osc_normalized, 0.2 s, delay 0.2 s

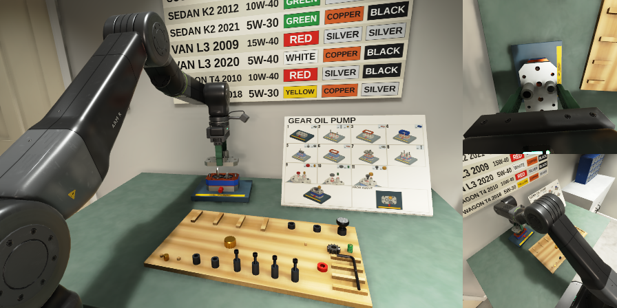R 763 -46 132, -1 0 -100, -100 -9 1, 68. Base. Camera -94 -308 410, 93 25 -28, 24 -97 -5

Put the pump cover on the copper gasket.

[0.001, 0.000, -0.002, 0.000, 0.000, 0.000, -0.05, 0.000, 0.000, 0.000]
